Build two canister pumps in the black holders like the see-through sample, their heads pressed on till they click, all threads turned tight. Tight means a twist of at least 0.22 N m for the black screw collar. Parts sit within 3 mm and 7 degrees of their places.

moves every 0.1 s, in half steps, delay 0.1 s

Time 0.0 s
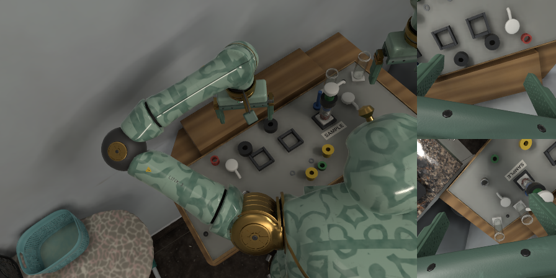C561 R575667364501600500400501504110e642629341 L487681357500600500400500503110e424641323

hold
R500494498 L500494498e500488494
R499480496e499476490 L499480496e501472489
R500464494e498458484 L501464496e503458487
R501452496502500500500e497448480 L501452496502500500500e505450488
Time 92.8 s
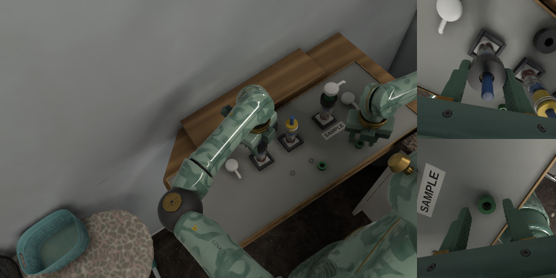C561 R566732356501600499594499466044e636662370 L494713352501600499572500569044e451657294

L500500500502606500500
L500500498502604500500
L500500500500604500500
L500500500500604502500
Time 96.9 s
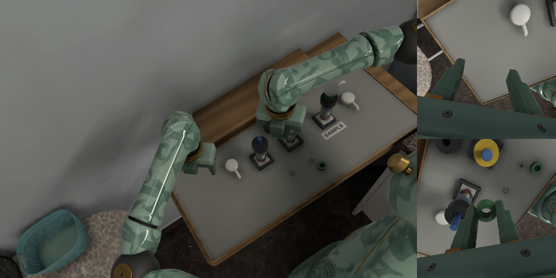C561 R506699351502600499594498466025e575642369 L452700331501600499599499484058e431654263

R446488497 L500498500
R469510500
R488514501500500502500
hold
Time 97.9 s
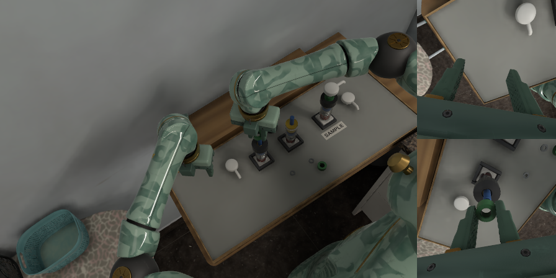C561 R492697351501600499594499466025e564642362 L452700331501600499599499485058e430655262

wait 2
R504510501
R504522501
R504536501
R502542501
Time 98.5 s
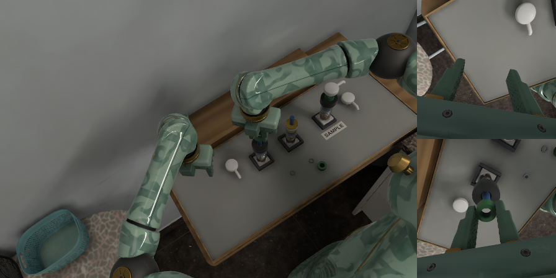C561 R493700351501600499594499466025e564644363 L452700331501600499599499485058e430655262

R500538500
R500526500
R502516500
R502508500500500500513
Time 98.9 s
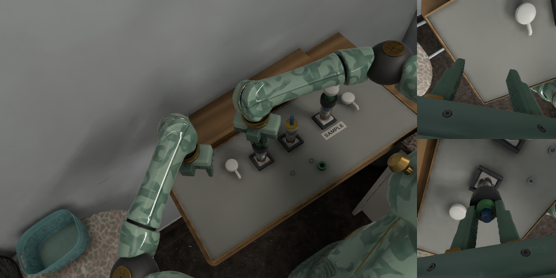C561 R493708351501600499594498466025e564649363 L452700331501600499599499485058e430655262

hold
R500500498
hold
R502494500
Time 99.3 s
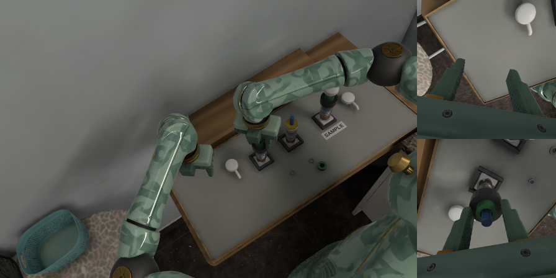C561 R493709351501600499594498466038e564650362 L452700331501600499599499485058e430655262

R502470500
R500448502
R505454513500492502500
R511476526500482502526 L502502501500498500500
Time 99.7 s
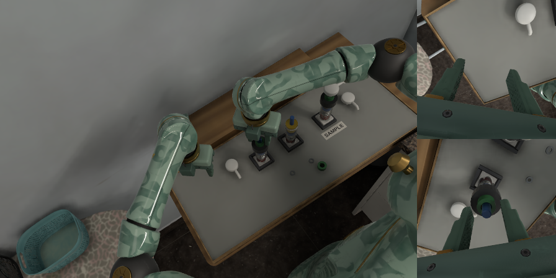C561 R493702352501600499594499467038e565645363 L452700331501600499599499485058e430655262

R517504543500472500500 L518520516500492500500
R520524555500466498500 L534538531500486500500
R520532557500464500500 L550554543500480500500
R522534554500464500500 L558566551502474501500
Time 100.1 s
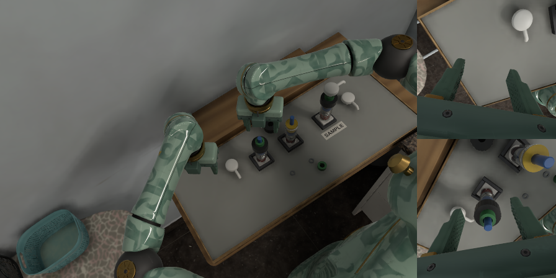C561 R496703360501600499599499485064e568648365 L455705334501600499600499490058e432657266

R520536548500462500500 L561572553502470501500
R518540547500462502500 L558574549502472500500
R515546542502462501500 L542566535502480500500
R513552536502462500500 L523552519500486500500
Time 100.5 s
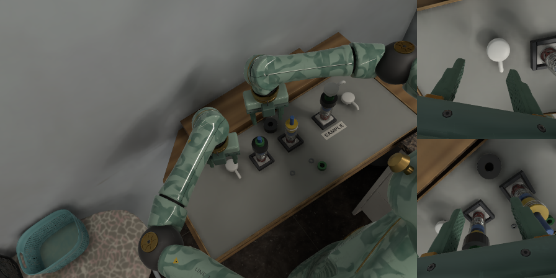C561 R500711371501600499599499514064e573656367 L468720345501600499599499511058e440665278

R511558528500462500500 L508528506
R509562520500464500500
R505558513500472502500 L500500500502500501500
R503548505500480502500
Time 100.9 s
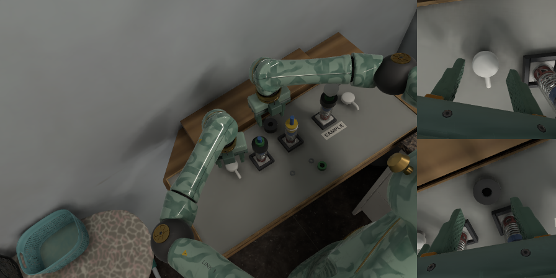C561 R503724378502600499591499542064e573665365 L471728348501600499598499517058e444669281

R500528500502488500500 L501498498
R500508498
hold
hold
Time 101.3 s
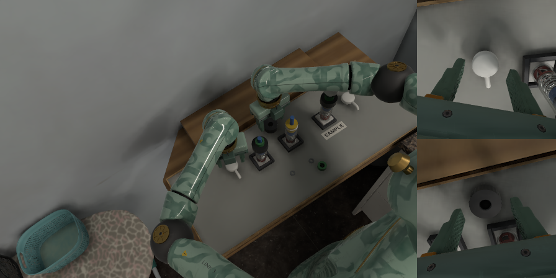C561 R503731379502600499586499551064e573669364 L471728348501600500598499518058e443669281

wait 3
R500498498
hold
R500498500
hold
hold
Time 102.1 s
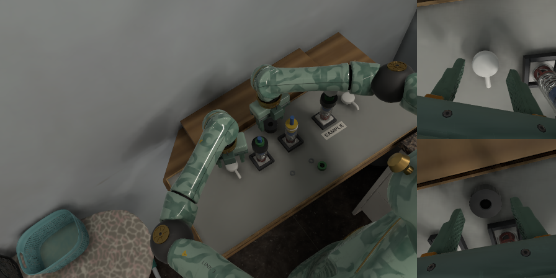C561 R503730379502600499586499550064e573669364 L471728348501600500598499518058e443669281

R500512498
R500526500
R500530500
R500526500
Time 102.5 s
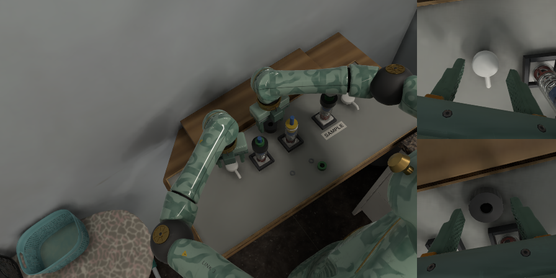C561 R503734379502600499586499550064e572670363 L471728348501600500598499518058e443669281

R501516498
R502506500
R500502500
hold
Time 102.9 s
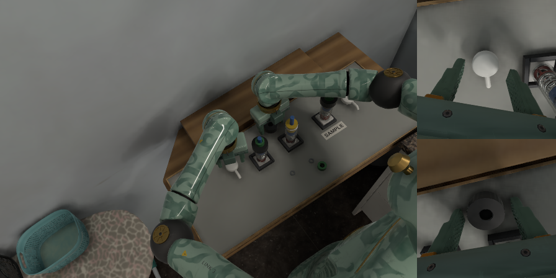C561 R503737379502600499586499550064e572672362 L471728348501600500598499518058e443669281

hold
R501498498500500502460
R501498498500500502460
R500500500500500500460
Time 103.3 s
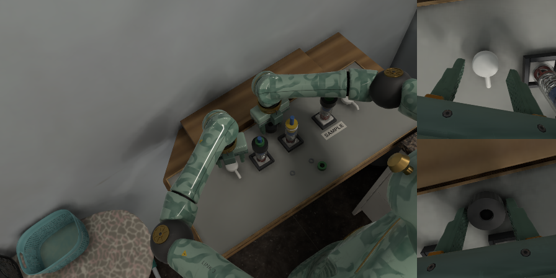C561 R503737379501600500586500550045e572672362 L471728348501600500598499518058e443669281

R500500500500500498490
R500496500500500500490 L500500500
R500474500500494500490
R502448500500486500500
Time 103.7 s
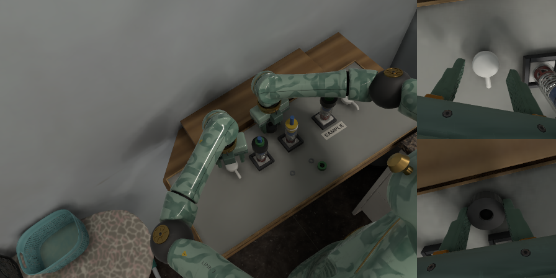C561 R503737379501600499586499551045e572672362 L471728348501600500598499518058e443669281

R503428497500476500500
R505416495498470500500
R507412494498466500500
R510416491500466500500
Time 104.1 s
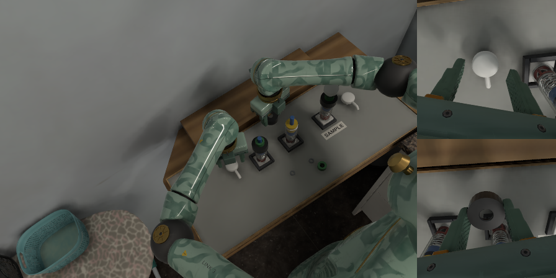C561 R503720378501600499575500566045e574666365 L471728348501600500598499518058e443669281

R515420486500466498500
R522422480500466498500
R532430471498464500500
R542438463498466500500
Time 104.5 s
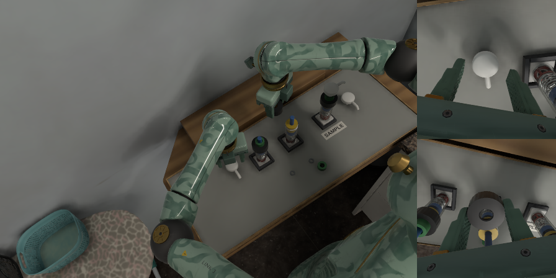C561 R507703375501600500555500584045e578657369 L471728348501600500598499518058e443669281

R547454459498470499500
R546474460500476498500
R529502474500484498500
R514522488498492499500
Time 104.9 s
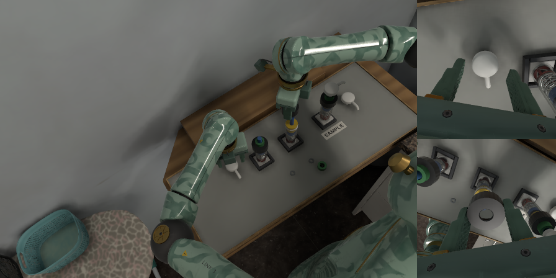C561 R516695367500600500536500593045e587652373 L471728348501600500598499518058e443669281

R505520495
hold
hold
hold
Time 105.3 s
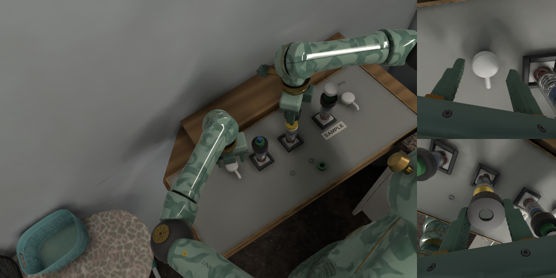C561 R517698366501600499534501594045e589655373 L471728348501600500598499518058e443669281

R500516494
R499532490500500502500
R500544494
R501548498
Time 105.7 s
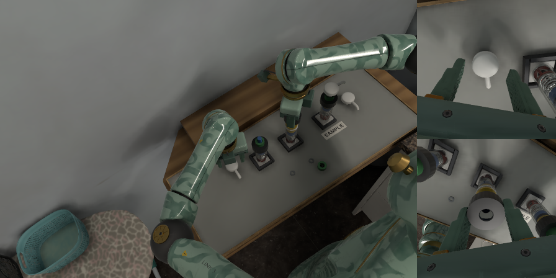C561 R517703365500600499534501594045e589657373 L471728348501600500598499518058e443669281

R500540500
R500528500
R500516498
R501508498500506500500
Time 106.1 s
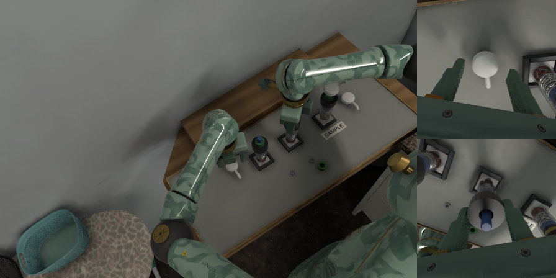C561 R517711365500600500534500594045e589664372 L471728348501600500598499518058e443669281

R501508498500542500500
R500508498500584500500
R500508500498602500500
R502508500498604500500
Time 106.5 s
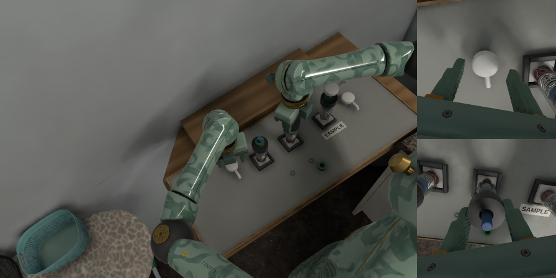C561 R517711365500600500576500565045e589660372 L471728348501600500598499518058e444669281

R502508500500604500500
R500508500500604500500
R500508500500604500500
R502508500500606500500
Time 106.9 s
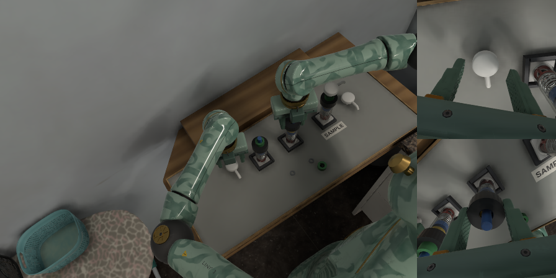C561 R517711365500600500600500502045e589656373 L471728348501600500598499518058e443669281

R502508500500606500500
R502508500498604499500
R502506500498604499500
R502506500500606498500
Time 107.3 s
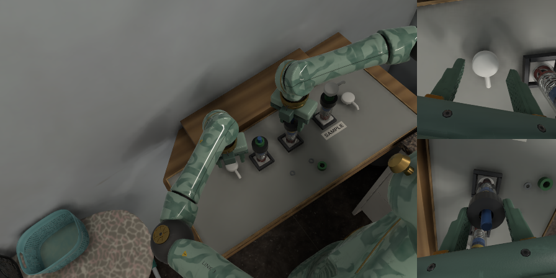C561 R517711365500600500572500431045e589650374 L471728348501600500598499518058e443669281

R502506500500606498500
R504506499498604499500
R504506499498604500500
R503506497498604499500
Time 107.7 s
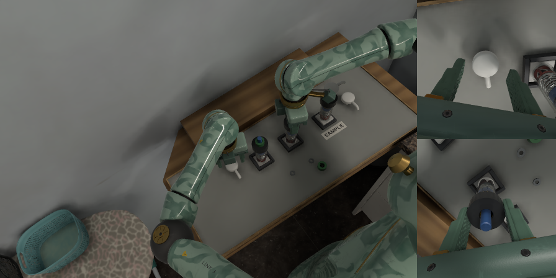C561 R517711365500600500492500400045e588642374 L471728348501600500598499518058e443669281

R501506498498604499500
R501506498498606499500
R503506495498606499500
R503506495498604500500
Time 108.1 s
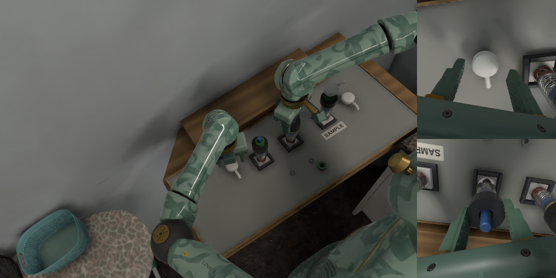C561 R517711365500600500430500429045e587637373 L471728348501600500598499518058e443669281

R501506496498604500500
R501506496496604501500
R501506496496604501500
R501506496498606500500
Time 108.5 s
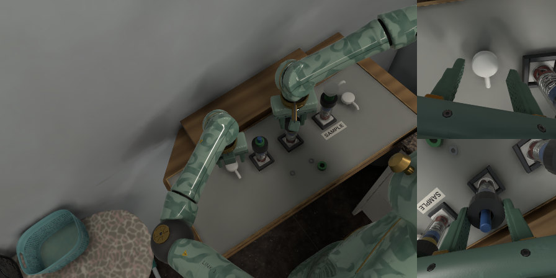C561 R517711365500600500400500499045e585631371 L471728348501600500598499517058e443669281

R499506496498606500500
R499506496498596500500
R499506496498560500500e491478490
R499506496498522500500
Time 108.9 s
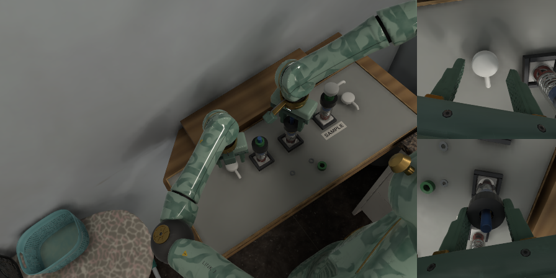C561 R517712365501600500426500567045e582623368 L471728348501600500598499518058e444669281

hold
hold
R499506496498502500513
hold
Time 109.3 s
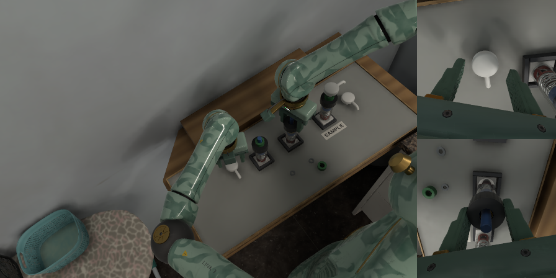C561 R517712365501600500427501568047e581623368 L471728348501600500598499518058e444669281

R500502500
R502498500500500502500
R502498500500476502500
R502498500500434500500
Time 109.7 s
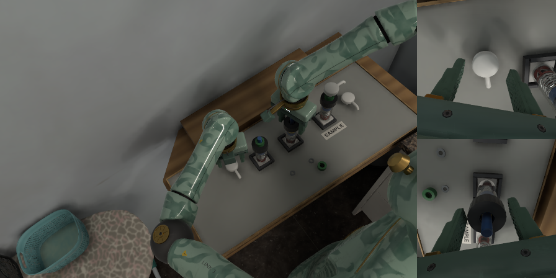C561 R517712365500600500423500563058e582624368 L471728348501600500598499518058e443669281

R500500500500406500500
R500500500500398500500
R502500500500396500500
R502500500500396502500
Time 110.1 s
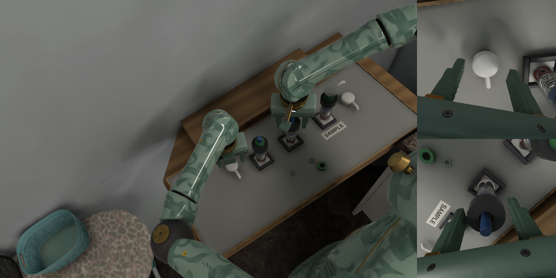C561 R517712365501600499400501503058e584629371 L471728348501600500598499518058e443669281

R501500498500398502500
R502500500502398500500
R500500500502396500500
R500500500500396500500
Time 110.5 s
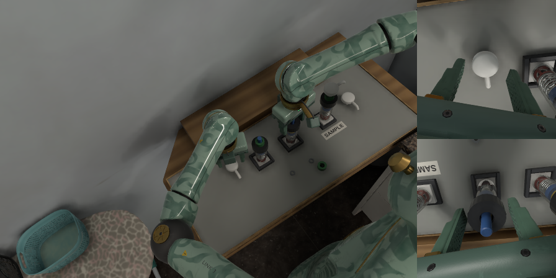C561 R517712365501600500428500431058e587636373 L471728348501600500598499518058e443669281

R502500500500398500500
R502500500500398502500
R501500498500396502500
R501500498502396500500
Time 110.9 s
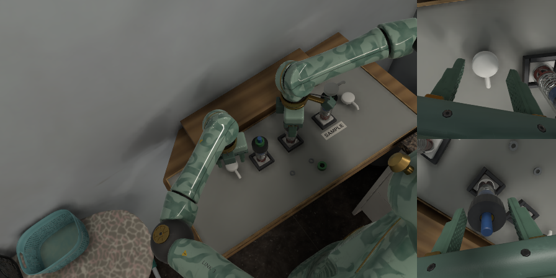C561 R517712365500600499498499400058e588643374 L471728348501600500598499518058e443669281

R500500500502396500500
R500500500500396500500
R502500500500398500500
R502500500500398500500
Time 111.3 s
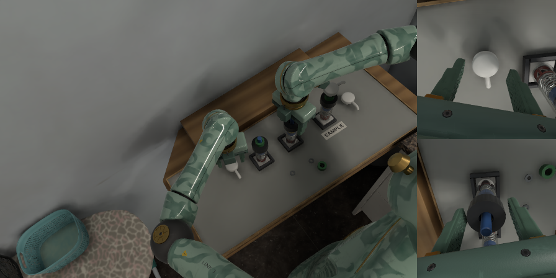C561 R517712365501600499577499436058e589651374 L471728348501600500598499518058e443669281

R501500498500396500500
R500500498500396502500
R500500500500396502500
R502500500500396500500
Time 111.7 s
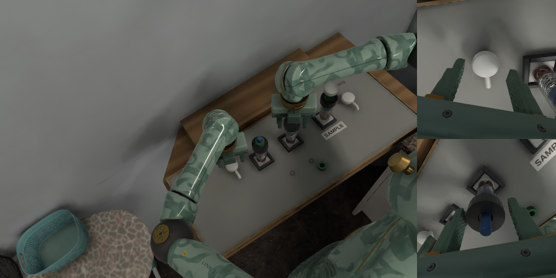C561 R517713365500600499600500500058e590655373 L471728348501600500598499518058e443669281

R502500500500398500500
R500498500500398502500
R500500500500396502500
R501500498500396500500
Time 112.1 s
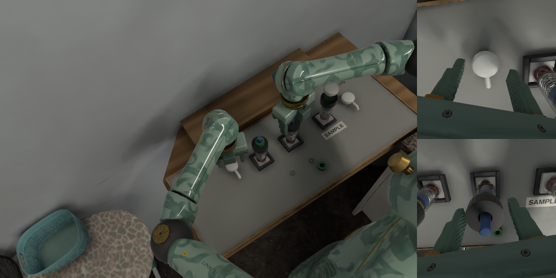C561 R517712365500600499570500571058e590660372 L471728348501600500598499518058e443669281

R501500498500398500500
R500500498500396502500
R500500500500396502500
R502498500500396500500
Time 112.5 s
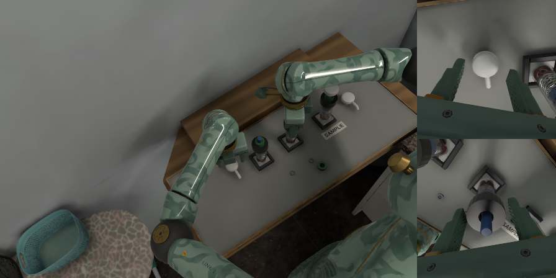C561 R517713365500600499499501600058e589666371 L471728348501600500598499518058e443669281

R502500500500420500500
R500500498500462500500
hold
hold
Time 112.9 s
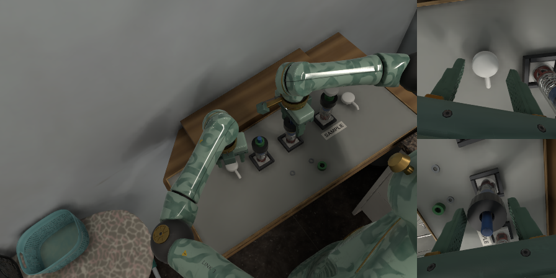C561 R517713365501600499454501589058e589670370 L471728348501600500598499518058e443669281

hold
R502498500500502500460
R502498500500500500460
R500500500500500500460
R500500500500500500490
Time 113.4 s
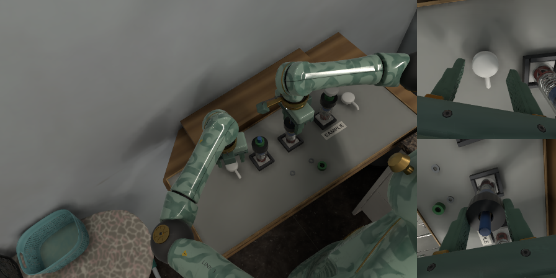C561 R517712365501600499454501589044e589670370 L471728348501600500598499518058e444669281

R500500500500524500490
R500500500502566500490
R500500500502594500500e504484507
R500500500502602501500
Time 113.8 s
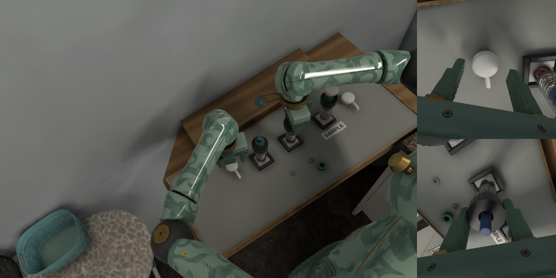C561 R517713365501600499485501599044e589668370 L471728348501600500598499518058e444669281

R502500500502604500500
R502500500502604500500
R500500500501604498500
R500500502501604498500
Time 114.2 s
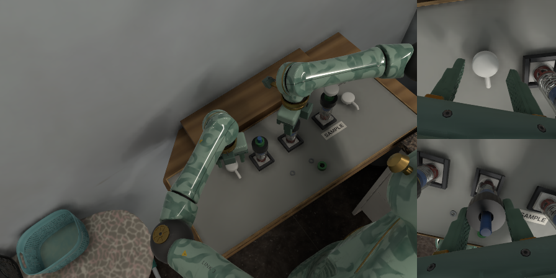C561 R517713364499600499560501580044e590663372 L471728348501600500598499518058e443670281

R502500501501604498500
R502500501501604498500
R502498501501604498500
R504498501499604496500
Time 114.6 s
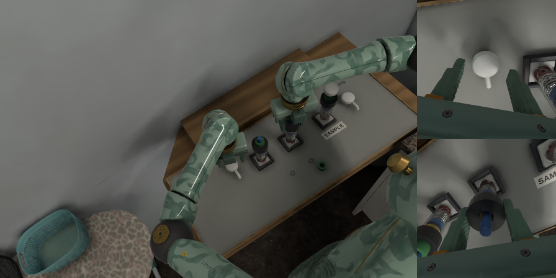C561 R517713365499600499600501503044e590656373 L471728348501600500598499518058e443670281

R502498500500604498500
R502500500501604496500
R504500499501602496500
R504498499499604496500
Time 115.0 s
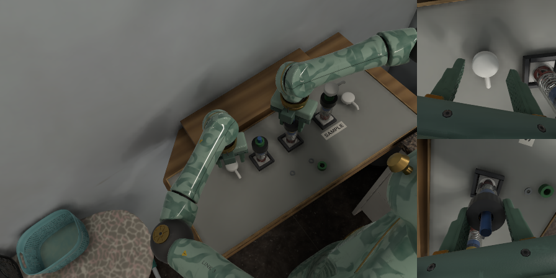C561 R517713365499600500579500439044e590651374 L471728348501600500598499518058e443670281

R504498499498604499500
R503498497498604499500
R501498496499604496500
R501498496497602497500
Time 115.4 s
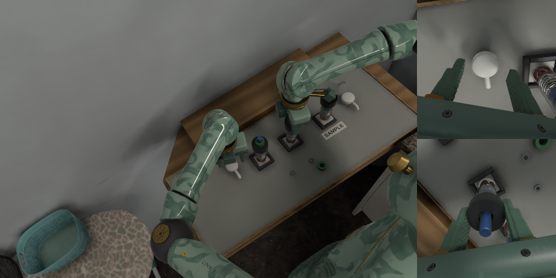C561 R517713365499600500511500401044e589645374 L471728348501600500598499517058e443670281

R501498496498602499500
R501498496498604499500
R501498496498604499500
R501498496498604500500
